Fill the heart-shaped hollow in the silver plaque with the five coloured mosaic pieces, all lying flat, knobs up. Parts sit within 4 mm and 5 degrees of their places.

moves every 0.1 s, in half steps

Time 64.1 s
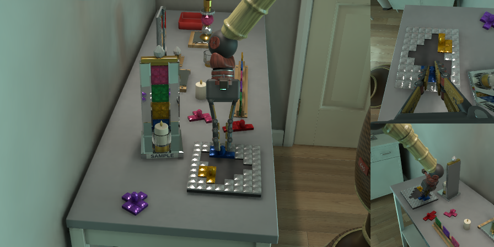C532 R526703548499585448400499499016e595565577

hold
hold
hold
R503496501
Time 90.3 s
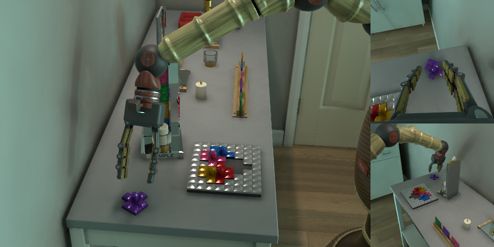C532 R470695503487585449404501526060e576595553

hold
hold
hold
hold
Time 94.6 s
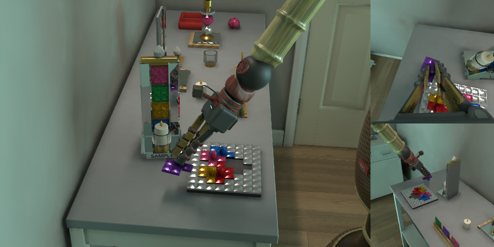C532 R500690516440580495491500600016e607557544

R546502520501542497500
R544498519501540497500
R543496518501540497500
R542498520499542496500
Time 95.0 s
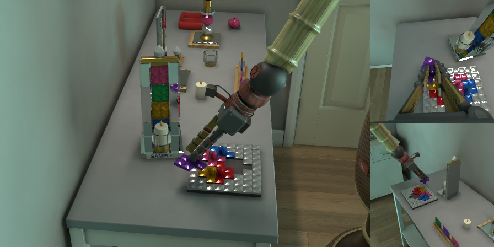C532 R509690520443581512520500598016e611554540

R541498519499542496500
R541498519498540497500
R541498516499540498500
R540496517499542498500
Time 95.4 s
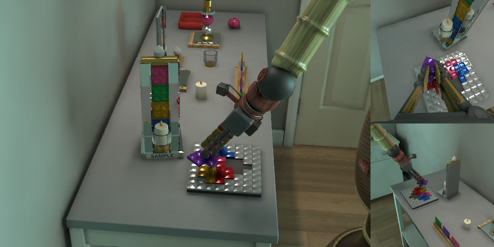C532 R517691524450582527547500588016e613554537

R540496517498542497500
R541498519498540497500
R541498519499540498500
R540498517499542498500
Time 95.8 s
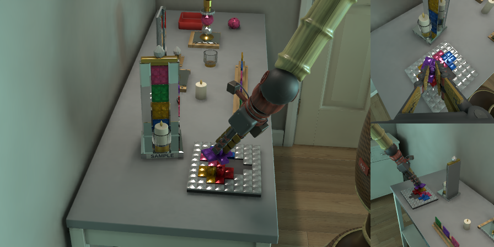C532 R525691527461583539570500571016e614554534

R540498517499542498500
R540500517499542498500
R538502518499540498500
R537506517500540500500
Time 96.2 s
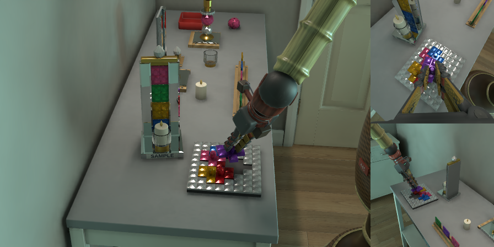C532 R533691530474584547588500548016e613555532

R534510516500536500500
R526510511500528500500
R514508507500518500500
R506502506500510500500
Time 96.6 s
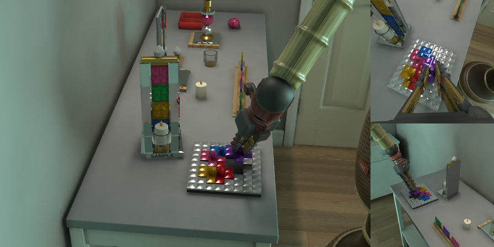C532 R537694532483584551595500532016e611558531

hold
hold
hold
R503510501498502501500
R504524499497506502500
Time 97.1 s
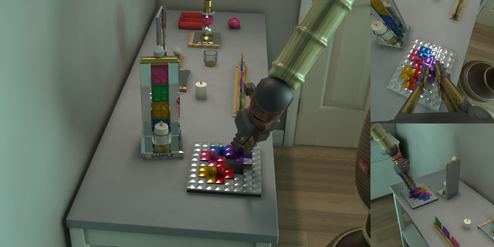C532 R537695532484584551595500530016e610558531

R504532499
R503528501
R501520502
R501512502
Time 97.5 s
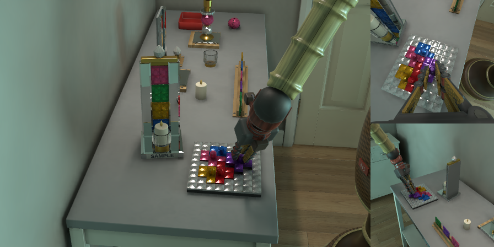C532 R538701532484585551596501528016e607562529

R501508502
R501506502
R503506501
R504506502
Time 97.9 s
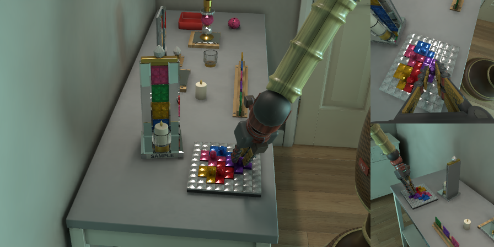C532 R537703532484585551596501528016e606563529

hold
hold
R502500503499500498511
hold
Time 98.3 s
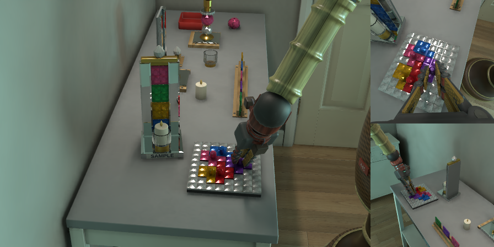C532 R538704532484585551596501528016e606563529

hold
hold
hold
hold
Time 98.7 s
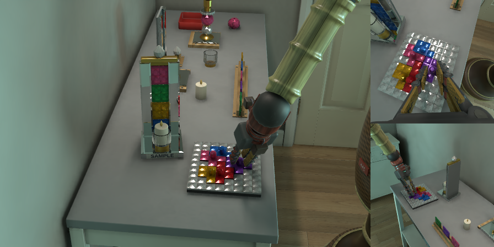C532 R538704532485585550596500528027e606563529

R501492502
R501470502
R501442502499500503540
R507422503499500503540
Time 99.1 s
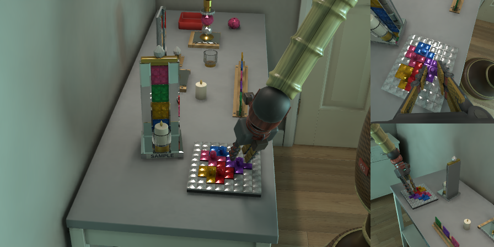C532 R537699532484585550596501528027e609560530

R513416506500500500540
R522416507500500500540
R530420509502500499540
R536434512502500499540
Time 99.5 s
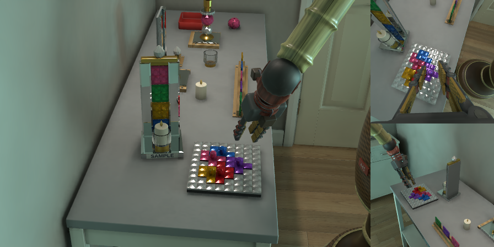C532 R541683533484585550596501529038e619550535

R535452510500502500540
R523474506499502498540
R509488503499500498540
R502496503502500499540
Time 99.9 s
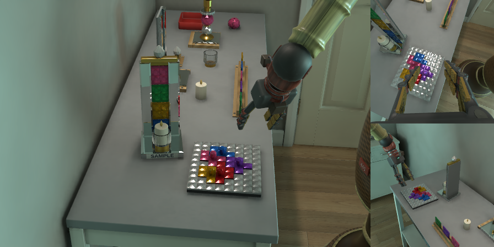C532 R546676534484585550596501528073e624546538

R501498502502500499540
R501498502500500500540
R501496502500500500540
R502496503500500500533
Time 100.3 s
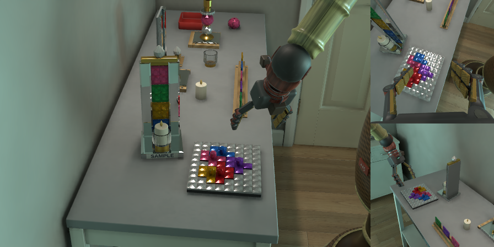C532 R546677534485585550596501528108e624546537

hold
hold
hold
hold
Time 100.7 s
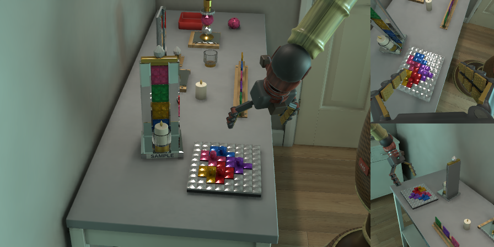C532 R546677534485585551596500528132e624546537

hold
hold
hold
hold
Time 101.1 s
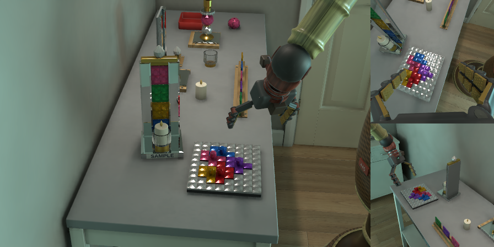C532 R546677534485585551596500528132e624546537

hold
hold
hold
hold
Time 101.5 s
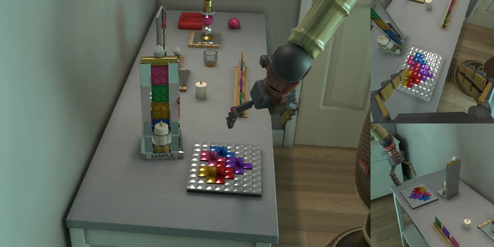C532 R546677534485585551596500528132e624546537

done
